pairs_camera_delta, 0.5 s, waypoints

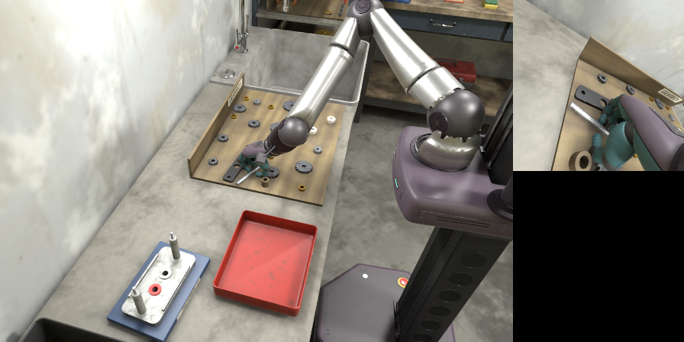R -8 11 1211, -1 73 68, -80 -42 44, 8, tips 17 30 106, 18 64 108, 6 43 74, -10 40 66, -21 39 60. Base. Camera 1697, 1 -73 -68

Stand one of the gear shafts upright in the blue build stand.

position x=+0 y=+0 z=+0 grip=-6 thumb thumb_x=+0 thumb_y=+3 thumb_z=+0 index index_x=+0 index_y=-6 index_z=+0 middle middle_x=-1 middle_y=+0 middle_z=+0 ring ring_x=+0 ring_y=+0 ring_z=+0 little little_x=+0 little_y=+0 little_z=+0 | base forward=+0 left=+0 turn_left=+0.0
